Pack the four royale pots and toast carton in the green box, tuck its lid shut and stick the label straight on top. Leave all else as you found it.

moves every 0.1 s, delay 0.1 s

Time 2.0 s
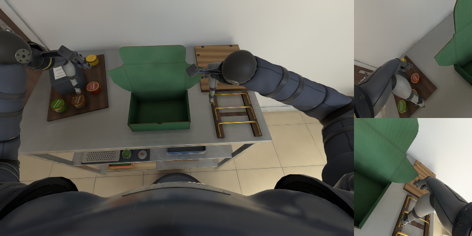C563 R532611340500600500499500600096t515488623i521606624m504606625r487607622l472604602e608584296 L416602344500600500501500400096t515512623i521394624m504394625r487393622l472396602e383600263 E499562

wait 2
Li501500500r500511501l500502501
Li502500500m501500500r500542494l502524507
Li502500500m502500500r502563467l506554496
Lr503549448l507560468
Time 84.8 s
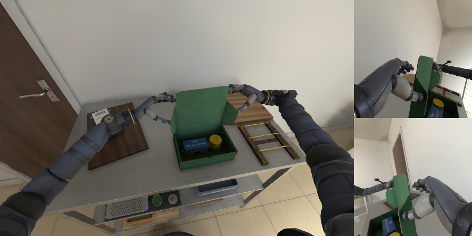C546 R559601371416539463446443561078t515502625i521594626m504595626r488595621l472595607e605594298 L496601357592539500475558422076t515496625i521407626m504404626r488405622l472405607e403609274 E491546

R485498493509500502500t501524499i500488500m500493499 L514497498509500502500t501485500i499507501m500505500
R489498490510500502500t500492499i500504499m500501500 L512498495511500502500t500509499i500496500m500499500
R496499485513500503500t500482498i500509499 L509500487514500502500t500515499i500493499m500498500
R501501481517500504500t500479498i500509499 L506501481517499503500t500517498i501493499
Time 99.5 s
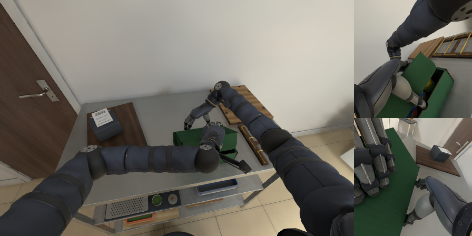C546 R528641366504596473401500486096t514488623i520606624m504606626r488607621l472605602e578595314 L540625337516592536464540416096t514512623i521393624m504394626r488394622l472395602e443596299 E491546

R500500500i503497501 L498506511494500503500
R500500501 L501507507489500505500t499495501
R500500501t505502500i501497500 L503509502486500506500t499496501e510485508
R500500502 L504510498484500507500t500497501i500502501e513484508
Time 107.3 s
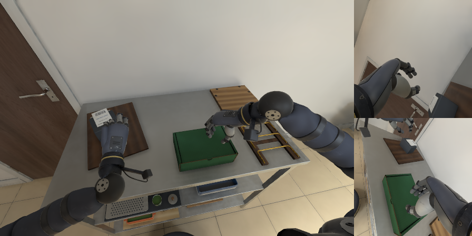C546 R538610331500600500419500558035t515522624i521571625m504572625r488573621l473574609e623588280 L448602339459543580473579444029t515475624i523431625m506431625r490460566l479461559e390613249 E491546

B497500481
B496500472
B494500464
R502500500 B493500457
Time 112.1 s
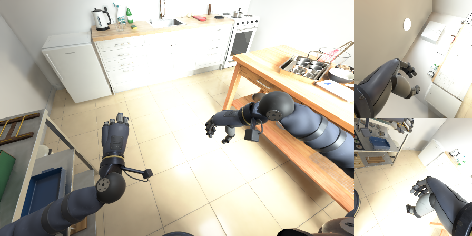C546 R538610331499600500419500558035t515522624i521571625m504572625r488573621l473574609e623587279 L448602339459543580473579444029t515475624i523431625m506431625r490460566l479461559e390614249 E491546

B428506425
B428506424
R499500500 B428506426
B429506427
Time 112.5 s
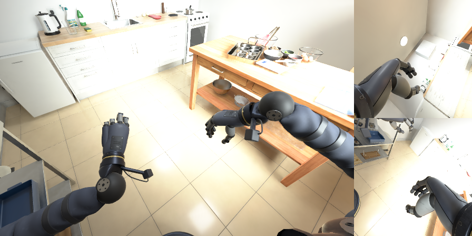C546 R538610331499600500419499558035t515522624i521571625m504572625r488573621l473574609e623587279 L448602339459543580473579444029t515475624i523431625m506431625r490460566l479461559e390614249 E491546

B430505428
B431505431
B433505432
B436505434
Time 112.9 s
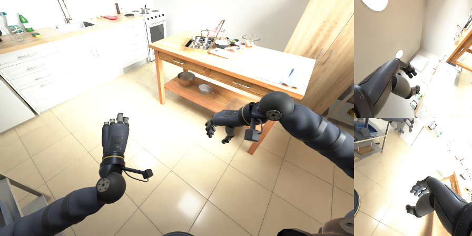C546 R538610331499600500419499558035t515522624i521571625m504572625r488573621l473574609e623587279 L448602339459543580473579444029t515475624i523431625m506431625r490460566l479461559e390614249 E491546

B438504438
B440504442
B444504444
B447503448
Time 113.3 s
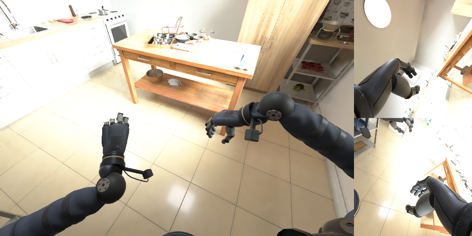C546 R538610331499600500419499558035t515522624i521571625m504572625r488573621l473574609e623587279 L448602339459543580473579444029t515475624i523431625m506431625r490460566l479461559e390614249 E491546

B451503453
R498500501 L498501501 B455502456
B459502461
B463501466
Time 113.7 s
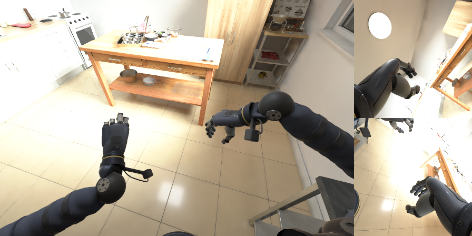C546 R538610331499600500419499559035t515522624i521571625m504572625r488573621l473574609e623587280 L448602339459543580473579444029t515475624i523431625m506431625r490460566l479461559e390614250 E491546

B467501470
B472501475
B477501480
L499501501 B482500486
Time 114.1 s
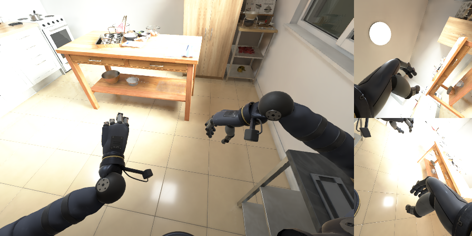C546 R538610331499600500419499559035t515522624i521571625m504572625r488573621l473574609e623588280 L448602339459543580473579444029t515475624i523431625m506431625r490460566l479461559e390614250 E491546

R498501502 L498501501 B487500490
B493500493
R499500501
B500500501
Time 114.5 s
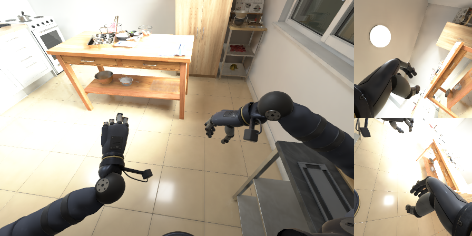C546 R538610331500600500419499558035t515522624i521571625m504572625r488573621l473574609e623588280 L448602339459543580473579444029t515475624i523431625m506431625r490460566l479461559e390614250 E491546

B500500509
B500500518
B501500527
L498500499 B501500536
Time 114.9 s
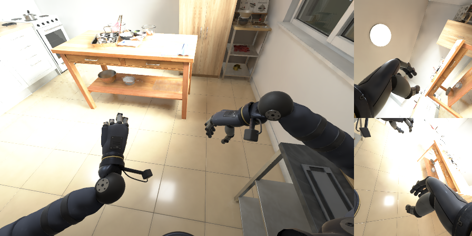C546 R538610331499600500419500558035t515522624i521571625m504572625r488573621l473574609e623588280 L448603339459543580473579444029t515475624i523431625m506431625r490460566l479461559e390613249 E491546

R498500501 B501500543
L499500500 B501500550
B501500556
B500500562
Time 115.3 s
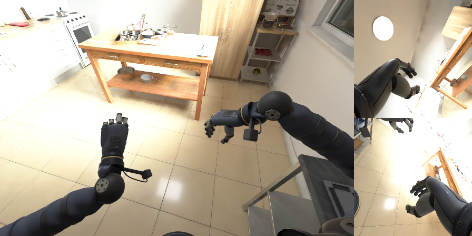C546 R537610331500600500419500558035t515522624i521571625m504572625r488573621l473574609e623588280 L448603339459543580473579444029t515475624i523431625m506431625r490460566l479461559e390613249 E491546

L499500499 B500500567
R499500500 B501500572
B501500575
B501500578
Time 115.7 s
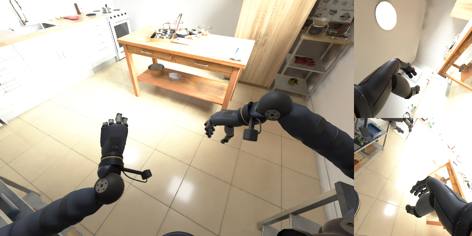C546 R537610331500600500419499558035t515522624i521571625m504572625r488573621l473574609e623588280 L448602339459543580473579444029t515475624i523431625m506431625r490460566l479461559e389613249 E491546

B501500580
B501500580
B501500580
B501501580
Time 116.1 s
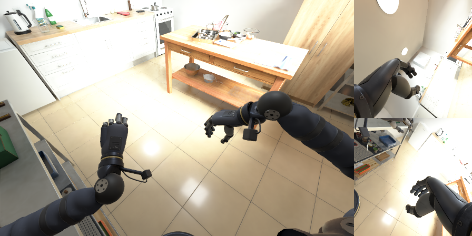C546 R537610331500600500419500558035t515522624i521571625m504572625r488573621l473574609e623588280 L448603338459543580473579444029t515475624i523431625m506431625r490460566l479461559e390613248 E491546

B501501578
B501501575
B501501572
B500501568
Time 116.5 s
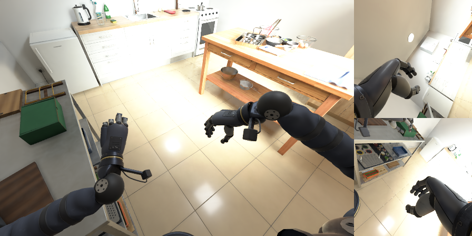C546 R537610331500600500419500558035t515522624i521571625m504572625r488573621l473574609e623588280 L448603338459543580473579444029t515475624i523431625m506431625r490460566l479461559e390613248 E491546

B500501563
B501501558
B501501551
R501500500 B500501544
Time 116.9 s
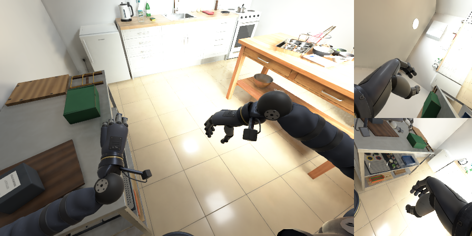C546 R537610331500600500419500558035t515522624i521571625m504572625r488573621l473574609e623588281 L448602339459543580473579444029t515475624i523431625m506431625r490460566l479461559e390613249 E491546

L501500500 B500501537
B500501530
B500501521
L501500501 B500501513
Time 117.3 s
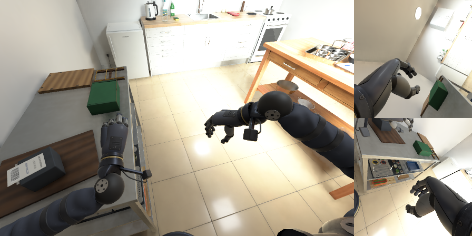C546 R538610331500600500419500558035t515522624i521571625m504572625r488573621l473574609e623588280 L448603338459543580473579444029t515475624i523431625m506431625r490460566l479461559e390613249 E491546

R501500500
hold
hold
hold
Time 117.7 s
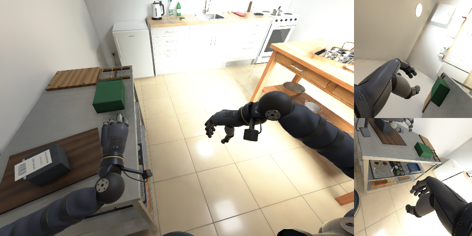C546 R538610331500600500419500558035t515522624i521571625m504572625r488573621l473574609e623588280 L448603339459543580473579444029t515475624i523431625m506431625r490460566l479461559e390613249 E491546

hold
L500500500
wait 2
B500500500
L499499500
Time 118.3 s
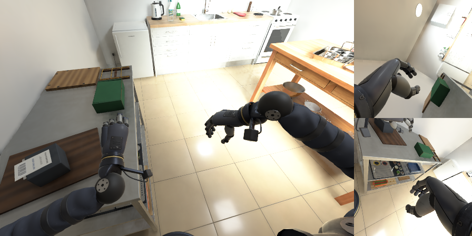C546 R538610331500600500419500558035t515522624i521571625m504572625r488573621l473574609e623588280 L448603339459543580473579444029t515475624i523431625m506431625r490460566l479461559e390614249 E491546

L499498502501500500500e502503497
L498496503e504506494
L497495503502500500500e504507492
L495493504503500500500e505508490
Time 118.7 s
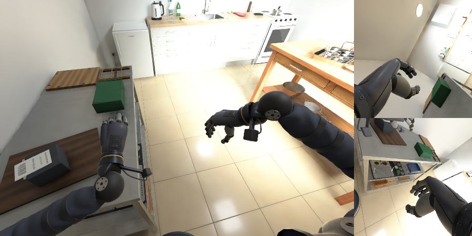C546 R538610331500600500419500558035t515522624i521571625m504572625r488573621l473574609e623588280 L447601340459542581473579445029t515475624i523431625m506431625r490460566l479461559e391615248 E491546

L492492504503500500500e507510487
L489492504503500500500e508511484
L486492504504499501500e509511482
L482493504504498502500e510511480
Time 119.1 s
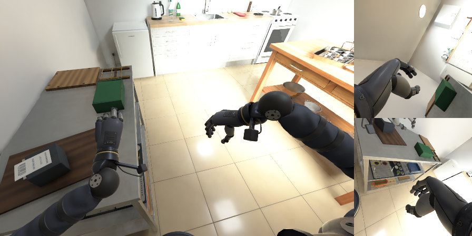C546 R538610331500600500419500558035t515522624i521571625m504572625r488573621l473574609e623588280 L443598342459538583473582449029t515475624i523431625m506431625r490460566l479461559e394619242 E491546

L477494503504497503500e511512477
L471495501504497505500e512512473
L467498498503496506500e513511470
L462500495502494507500e515510469
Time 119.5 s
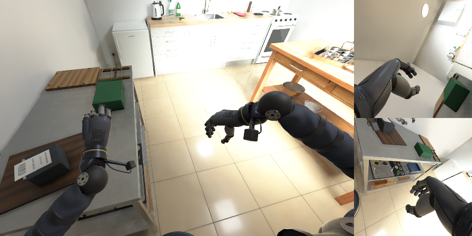C546 R538610331500600500419500558035t515522624i521571625m504572625r488573621l473574609e623588280 L432595343453531583470583452030t515475624i523431625m506431625r490460566l479461559e398624232 E491546

L458502492501494508500e516508467
L457505488501495507500e516506465
L458508485501497505500e517504465
L460510482e518503465
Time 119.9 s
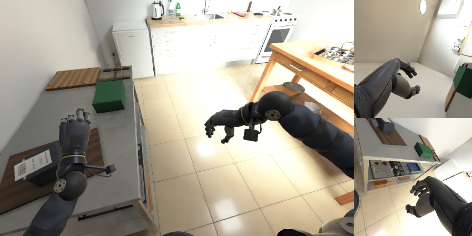C546 R538610331500600500419500558035t515522624i521571625m504572625r488573621l473574609e623588280 L413596338444524579465580451030t515475624i523431625m506431625r490460566l479461559e405627217 E491546

L462512479500502499500e518501466
L465513476499504497500e518498466
L466514472499504496500e519496467
L468514467498504496500
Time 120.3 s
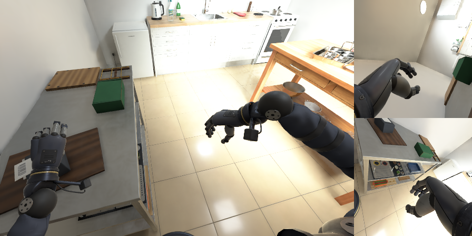C546 R538610331500600500419500558035t515522624i521571625m504572625r488573621l473574609e623588280 L397602329448526581465580452030t515475624i523431625m506431625r490460566l479461559e412627202 E491546

L470515464496504497500
L473514463495503498500
L476513462494503498500e514489473
L479512462494503498500e513489475
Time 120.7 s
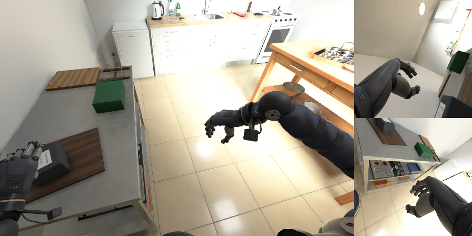C546 R538610331500600500419500558035t515522624i521571625m504572625r488573621l473574609e623588280 L384609312454533582465579449030t515475624i523431625m506431625r490460566l479461559e420624187 E491546

L482510463494503498500e512488477
L485508465494502498500e511488480
L487507468494502498500e510489483
L490505472494502499500e507490486
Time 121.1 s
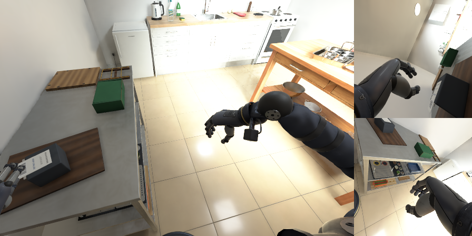C546 R538610331500600500419500558035t515522624i521571625m504572625r488573621l473574609e623588280 L377613296459542581465575443030t515475624i523431625m506431625r490460566l479461559e425618177 E491546

L493504477495501499500e506492488
L495503483496501499500e504494491
L497501489
L498500495499500500500
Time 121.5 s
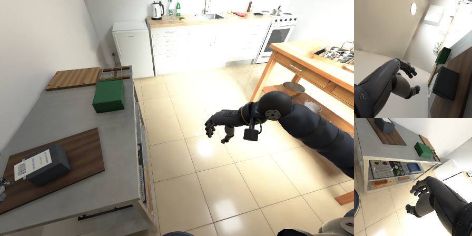C546 R538609331500600500419500558035t515522624i521571625m504572625r488573621l473574609e623588280 L374615286461549578465571439030t515475624i523431625m506431625r490460566l479461559e428615172 E491546

hold
hold
L495506502501503499500
L489512504502507498500
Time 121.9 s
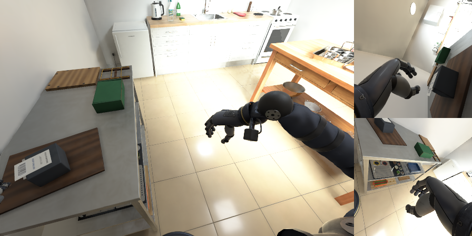C546 R538609331500600500419500558035t515522624i521571625m504572625r488573621l473574609e623588280 L373615286462549579465571439030t515475624i523431625m506431625r490460566l479461559e428614171 E491546

L482519507503511497500
L477524510504514496500
L476525511505514496500
L478523512505513496500
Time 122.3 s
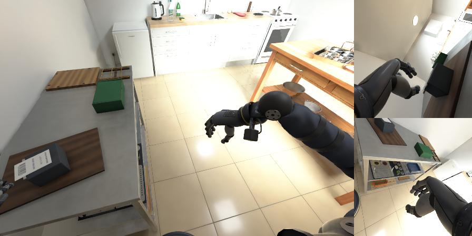C546 R538609331500600500419500558035t515522624i521571625m504572625r488573621l473574609e623588280 L366624290479546587459576450030t515475624i523431625m506431625r490460566l479461559e421620181 E491546

L482519513503511497500
L485514515502509498500
L488510517501506498500
L490507517501503498500t500496500i500504500m500504500
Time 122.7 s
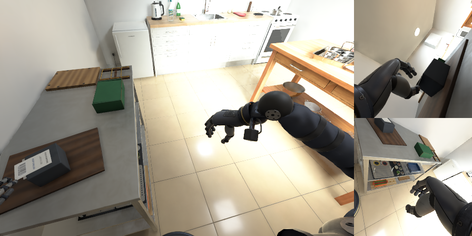C546 R538609331500600500419500558035t515522624i521571625m504572625r488573621l473574609e623588280 L358631296495541591455581461030t515475624i523431625m506431625r490460566l479461559e408622194 E491546

L492505517501502499500m500505500
L494503516500502499500t500496500i500504500m500505500
L495502514i500501500m500501500r500500499
L496501511500500500500t500495499i500502500m500502499r500500497l500499498
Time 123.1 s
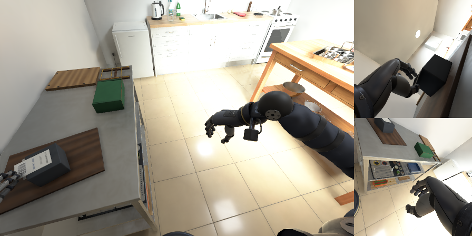C546 R538610331500600500419500558035t515522624i521571625m504572625r488573621l473574609e623588280 L355633303500540592455582464021t516471624i523435625m506436625r490460566l479461559e402622203 E491546

L496500511t499500500i500501500m500501500r500499500l500499500
L496500511t500496499i500503499m500503499r500499499l500500499
L496500509r500499498l500500498
L497501506m500502499e500501507
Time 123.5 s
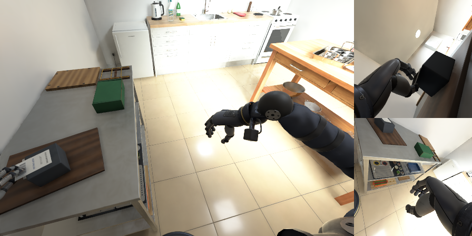C546 R538609331500600500419500558035t515522624i521571625m504572625r488573621l473574609e623588280 L353633308500540592455582464016t515468624i524437625m506438625r490459565l479461558e400622208 E491546

Lr500500497l500500498
Lr499500497l500499498
Ll500499498
Lr500499498l500499498
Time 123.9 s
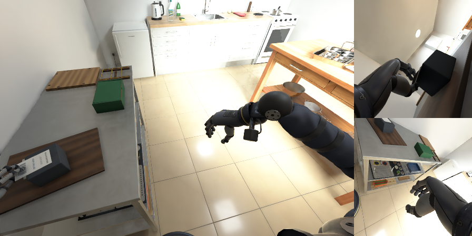C546 R538610331500600500419500558035t515522624i521571625m504572625r488573621l473574609e623588280 L353634309499540592455582464013t516466623i524437625m506439624r490459561l478460555e399622210 E491546

hold
hold
Lm500501500
hold
hold
Lt500499500i500502500
hold
hold
Li500503500m500501500
Lt500499500
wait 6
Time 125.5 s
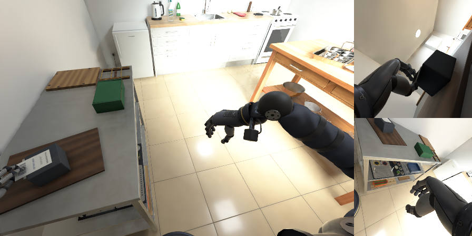C546 R538610331500600500419500558035t515522624i521571625m504572625r488573621l473574609e623588280 L353634309499540592455582464010t516464623i524438625m506441624r490458559l478459554e399622210 E491546

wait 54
L500498501
L499496500
L499497500t500499500i499503499m500501500
hold
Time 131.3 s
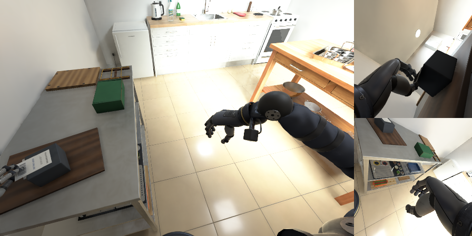C546 R538610331500600500419500558035t515522624i521571625m504572625r488573621l473574609e623588280 L353633309499540592455582464009t516464623i524440625m506441624r490458559l478459554e399622209 E491546

L500499500i500501500
hold
Lt500499500i500501500m500501500
hold
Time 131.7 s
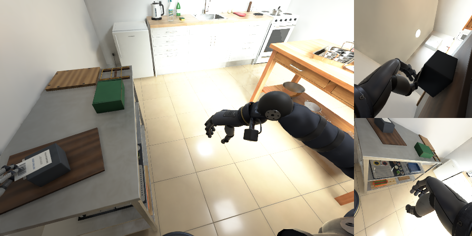C546 R538610331500600500419500558035t515522624i521571625m504572625r488573621l473574609e623588280 L353632309499540592455582464007t516464623i523441625m506442624r490458559l478459554e399622209 E491546

hold
Lt499499500i500501500m500501500
L500499500
L501496500t500499500i500502500
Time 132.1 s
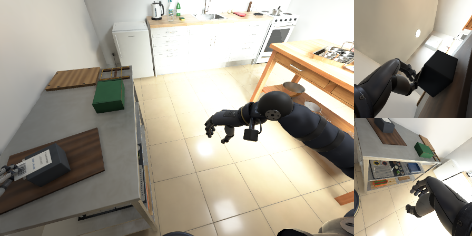C546 R538610331500600500419500558035t515522624i521571625m504572625r488573621l473574609e623588280 L353632309499540592455582464006t516463623i523441625m506443624r490458559l478459554e399622209 E491546

L501494501
Lt500499500
hold
L500499500t499501501i500502500m501501501r500502507l501502506
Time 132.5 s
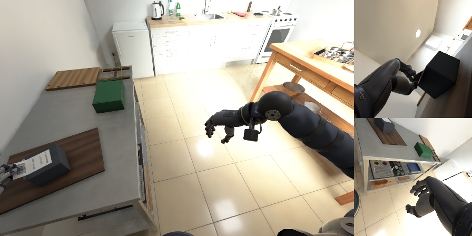C546 R538610331500600500419500558035t515522624i521571625m504572625r488573621l473574609e623588280 L353631310499540592455582464004t516462623i523443625m506443624r490458559l478459554e399622208 E491546

Lt499499501i500503500m501502501
Lt500498501i500503501m500503501
Lt500496500i500504500m500504500
Lt500495500i500499500m500504500
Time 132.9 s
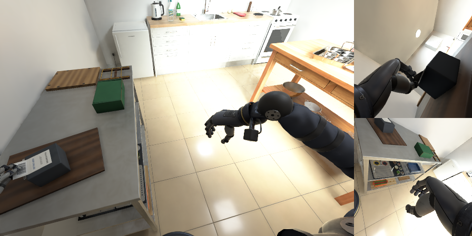C546 R538610331500600500419500558035t515522624i521571625m504572625r488573621l473574609e623588280 L353630310499540592455582464001t515462625i524445626m506446625r490460566l479461560e399622208 E491546

L500497500500500499500t500496499i500503499m500501500r500499499l500500499
L500492500501500499500t501495498i499504498m500500499r500500497l500500498
L500483499501499499500t501494498i499506499m499503499l500500497
L501475498501498498500t500494498m499504498r500500497
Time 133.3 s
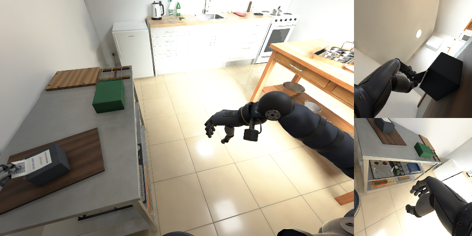C546 R538610331500600500419500558035t515522624i521571625m504572625r488573621l473574609e623588280 L353628309500539592456583465000t515460624i524446625m506447625r490460564l479461558e399622208 E491546

L502469496501497499500t500495499r500500497l501499498
L503466495500496501500i500502499m500503499r500499498
L504465495499496501500m500502499l500499499e501494483
L504466495499496501500r499499499e501494485
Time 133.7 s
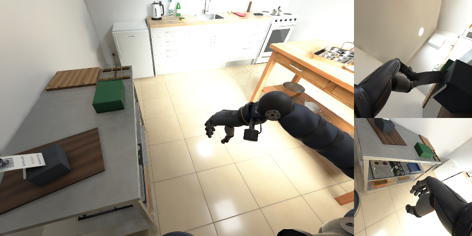C546 R538610331500600500419500558035t515522624i521571625m504572625r488573621l473574609e623588280 L354614308495539592458583462000t515460625i524447626m506448625r490460561l479460556e399619202 E491546

L504472496500496501500
L503480497500497501500
L501490498
L500497500
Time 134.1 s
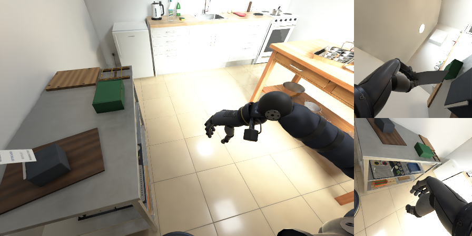C546 R538610331500600500419500558035t515522624i521571625m504572625r488573621l473574609e623588280 L355603306490540591459582459000t515459625i524447626m506447625r490459561l479460555e398617196 E491546

hold
hold
L511500503500499500500
L523499508500497500500
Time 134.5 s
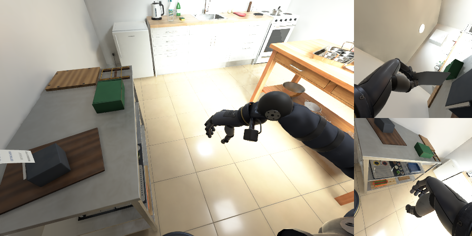C546 R538610331500600500419500558035t515522624i521571625m504572625r488573621l473574609e623588280 L356603306490540591459582459000t515459625i524447626m506447625r490459561l479460555e398616196 E491546

L536499513500496500500
L546499516500495500500
L550499517500495500500
L550499517500495500500
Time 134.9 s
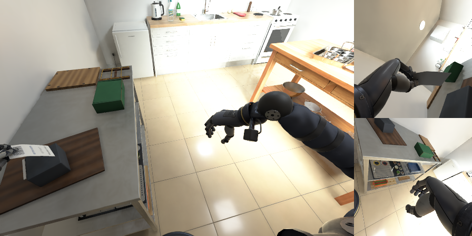C546 R538610331500600500419500558035t515522624i521571625m504572625r488573621l473574609e623588280 L372602313483540590462582456000t515459625i524447626m506447625r490459561l479460555e404618192 E491546

L550498518500495500500
L550497518501494500500
L550497518501494500500
L550498518501495500500t499494498i499503499m500504498l500500499e448465519
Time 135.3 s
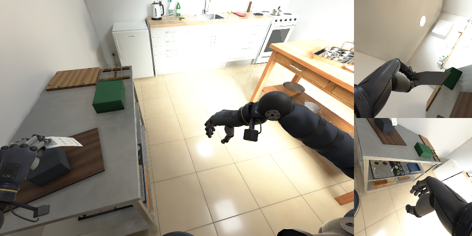C546 R538610331500600500419500558035t515522624i521571625m504572625r488573621l473574609e623588280 L395602321476540588466582454000t515459625i524447626m506447625r490459561l479460555e401614188 E491546

L549499517500495500500r500499499e459480535
L548499517500494500500e482505543
L548500517499494500500r500499499l501500499
L550499517499495500500
